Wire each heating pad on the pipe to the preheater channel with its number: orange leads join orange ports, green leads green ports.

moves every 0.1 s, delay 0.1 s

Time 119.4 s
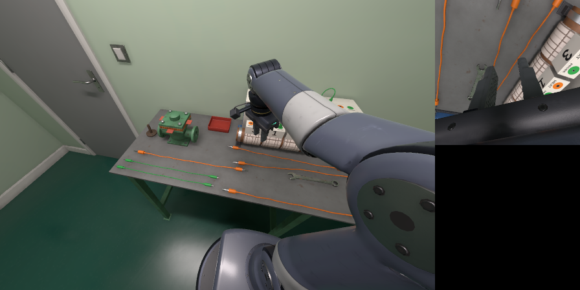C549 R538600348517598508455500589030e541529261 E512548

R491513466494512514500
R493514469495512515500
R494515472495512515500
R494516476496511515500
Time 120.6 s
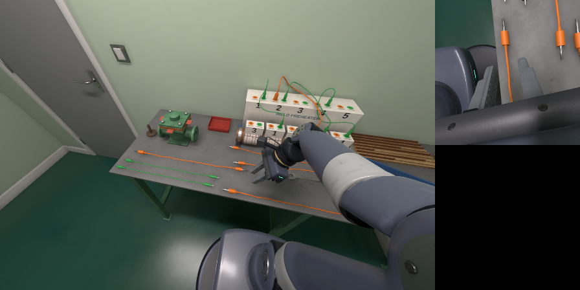C549 R531624320451587504507500600030e540529247 E512548

R493534494502511513500
R489537497501507510500
R486535501501504506500
R488527502
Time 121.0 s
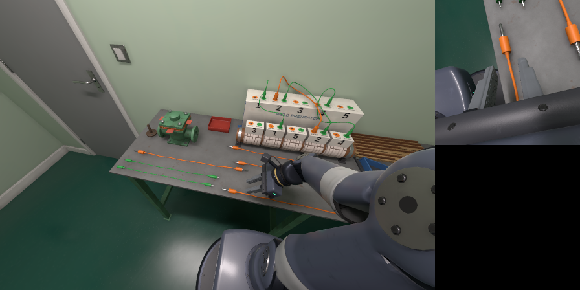C549 R527639318438577513521500598030e543529257 E512548

R492518501
R496508500
hold
hold
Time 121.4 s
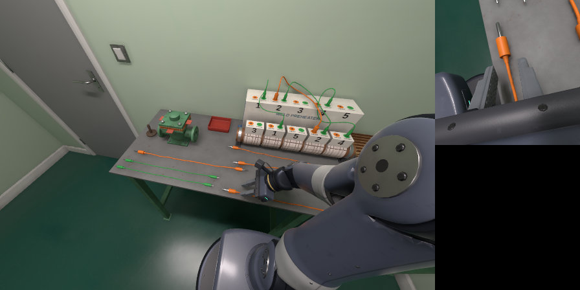C549 R524646318437577514521500598030e546530266 E512548

hold
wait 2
R501500501
hold
hold
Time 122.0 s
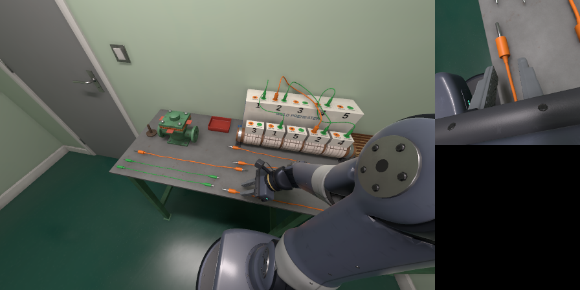C549 R524646318437577514521500598030e546530266 E512548

hold
R492502500
R484506501
R480510502
R480513502
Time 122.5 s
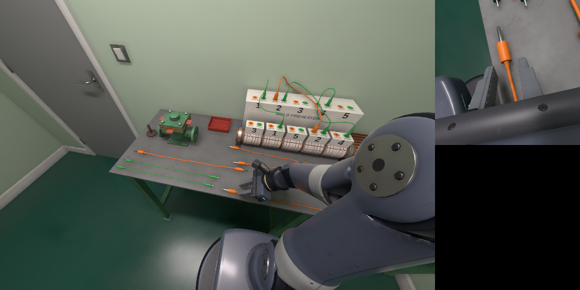C549 R521647319437577514521500598030e546530268 E512548

R486513501
R494511501
R498506501
hold
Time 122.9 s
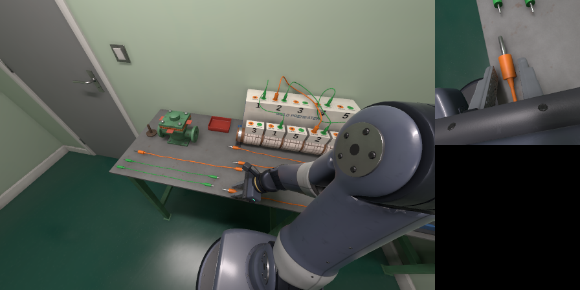C549 R514653320437577514521500598030e545531275 E512548

R500502500500499500470
hold
hold
hold
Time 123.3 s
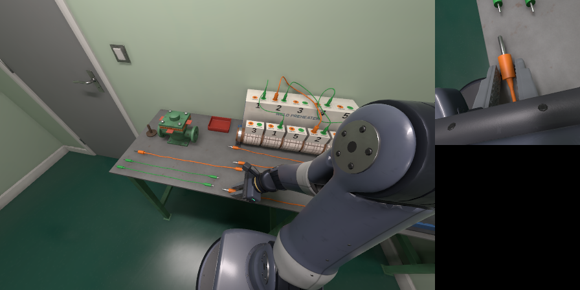C549 R514653320437577513521500598018e545531275 E512548

hold
hold
R499494499
R499484499
R501471499500499499500
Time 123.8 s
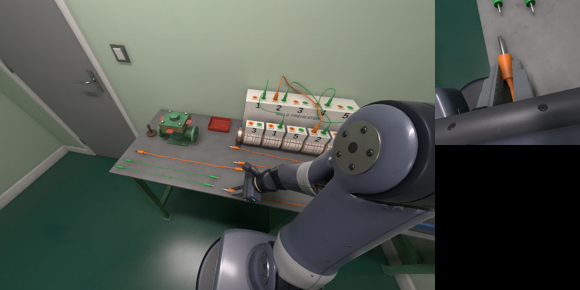C549 R514652319437577513521500598015e545531274 E512548

R503463498500497498500
R506456495499493496500
R510453492499489493500
R514457491499487490500
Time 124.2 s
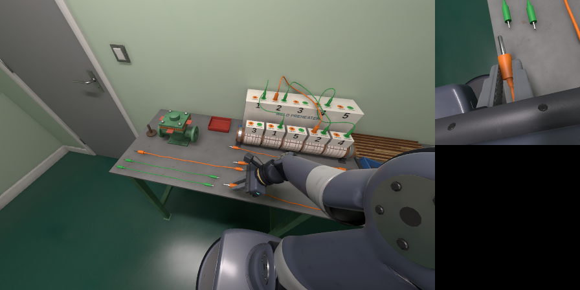C549 R515636319439579510516500599015e542529255 E512548

R516463490499485489500
R516467491499484489500
R515467491500485489500
R516467491501485489500
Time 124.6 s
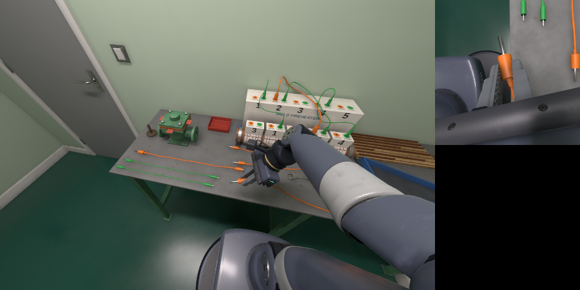C549 R522619315452588498494500600015e540530241 E512548

R516467492502484489500
R516468493502484490500
R516468493503485490500
R516468493504485490500
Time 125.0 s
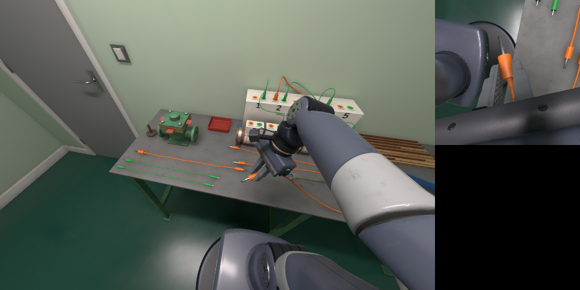C549 R529604311469595491471500596015e540531234 E512548

R516468494504485490500
R516470498505485489500
R516473502506485489500
R516477507507486490500
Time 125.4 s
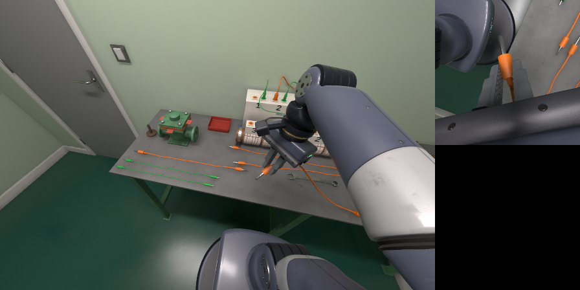C549 R536590309486599493450500587015e541532229 E512548

R516481511507487490500
R517484517508487489500
R517487522510487489500
R516492528511488490500
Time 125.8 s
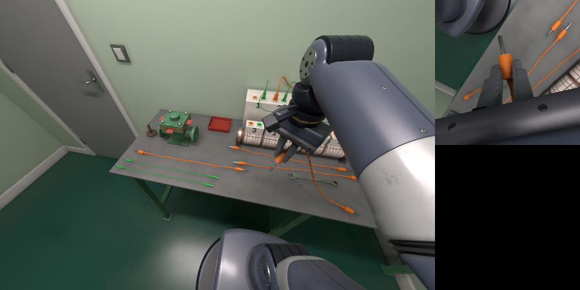C549 R543581314503600502433500574015e542533228 E512548

R516496533511489490500
R516501539512490490500
R515505543513490490500
R515510549514491490500
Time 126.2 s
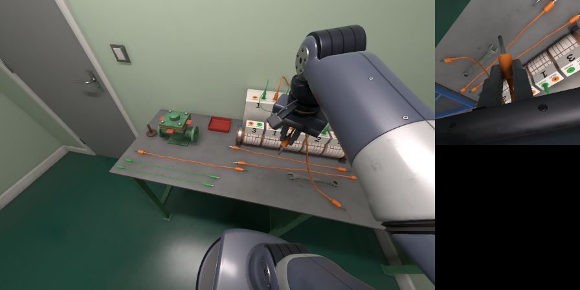C549 R549579328516597520421500562015e543532232 E512548

R515514552514492491500
R514516554514493492500
R514517554515494492500
R513517553515494492500
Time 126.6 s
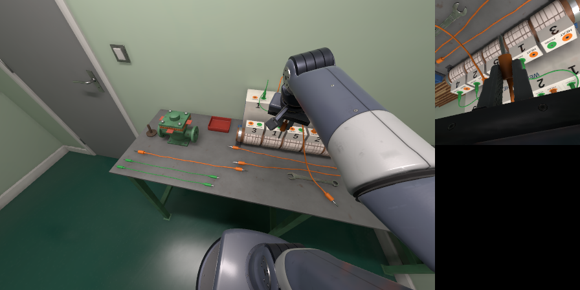C549 R555585351525588541414500551015e542530241 E512548

R512517553515493493500
R512518552514494494500
R512520551514494494500
R510524543511495495500
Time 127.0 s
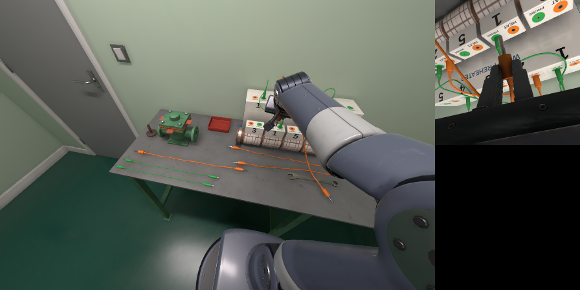C549 R561592374529574561409500543015e542529255 E512548

R508527532508497497500
R506525520505499499500
R503520510
R501511503
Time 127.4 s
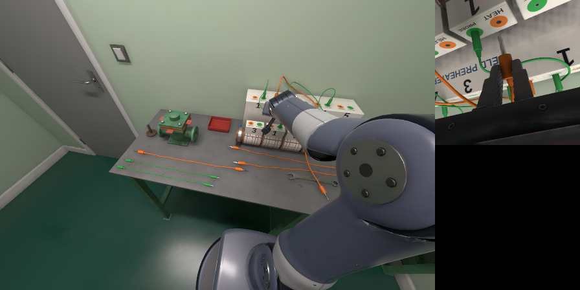C549 R564603388529565571407501537015e543530269 E512548

hold
hold
hold
hold
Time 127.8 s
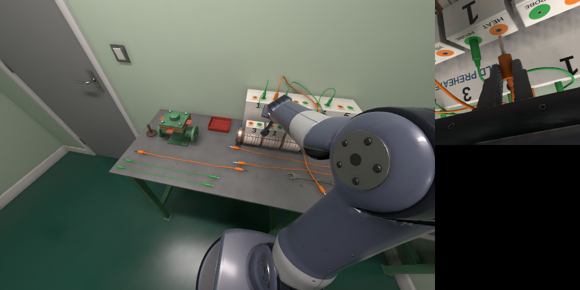C549 R564606390529564571407500538015e543531272 E512548

hold
R500504500
R500508500
R501509500
R501508499
hold
